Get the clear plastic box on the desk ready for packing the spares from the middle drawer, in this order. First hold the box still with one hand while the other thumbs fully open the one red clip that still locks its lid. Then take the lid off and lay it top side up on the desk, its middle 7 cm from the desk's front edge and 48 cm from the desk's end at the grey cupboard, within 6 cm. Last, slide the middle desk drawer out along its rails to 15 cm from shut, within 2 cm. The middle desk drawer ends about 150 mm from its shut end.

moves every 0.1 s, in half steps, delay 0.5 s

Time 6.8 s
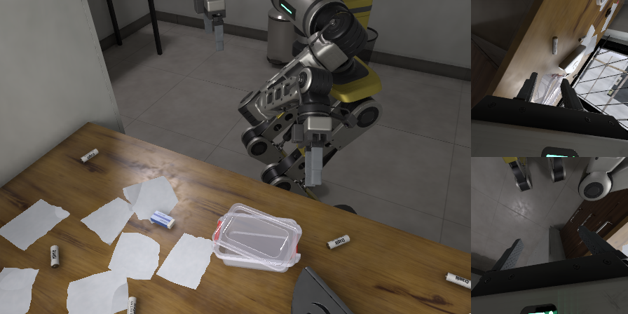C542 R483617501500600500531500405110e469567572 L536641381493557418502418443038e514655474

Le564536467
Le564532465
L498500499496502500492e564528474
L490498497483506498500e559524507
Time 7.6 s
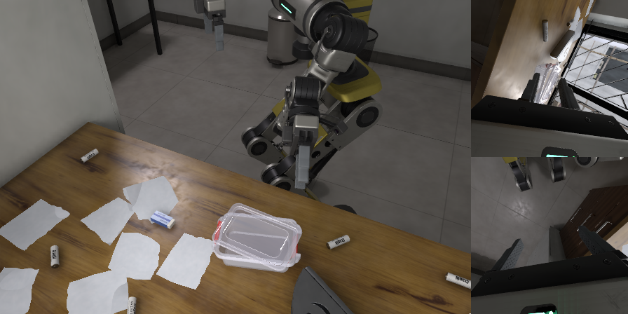C542 R483617501500600500531500405110e469567572 L532640381490546412499411454030e541673472

L481506493487502500500e553510497
L469514487477504502500e562508515
L474524485476502504500e565506517
L487526485479502503500e562502511
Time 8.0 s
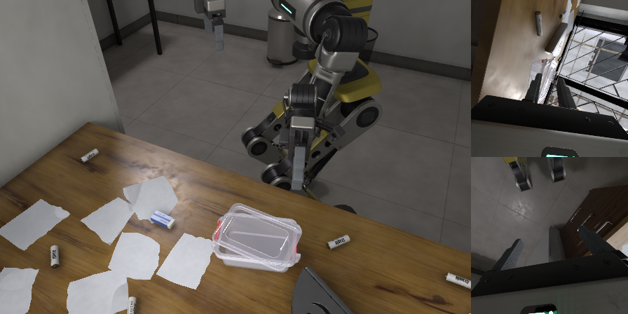C542 R483617501500600500531500405110e469567572 L530640380487536408496407464030e551676474

L496518489e538502505
L500506496496500500500e513500502
hold
hold
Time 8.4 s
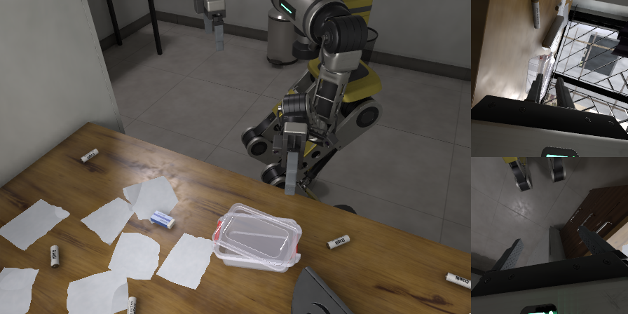C542 R483617501500600500531500405110e469567572 L525644377485521403497402479026e564678475

L498510486
L497518470
L497520465
L496516471
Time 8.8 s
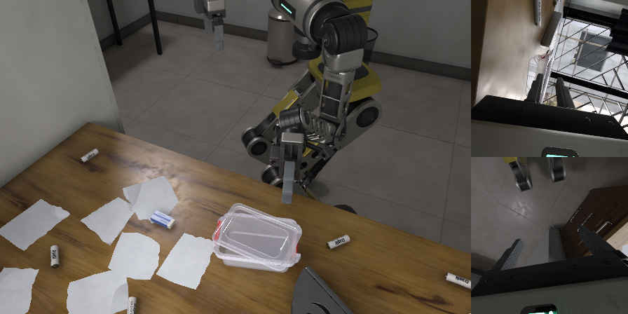C542 R483617501500600500531500405110e469567572 L525645376485517403497401483026e569678476

L496510476
L496506480
L497502483
L497500483
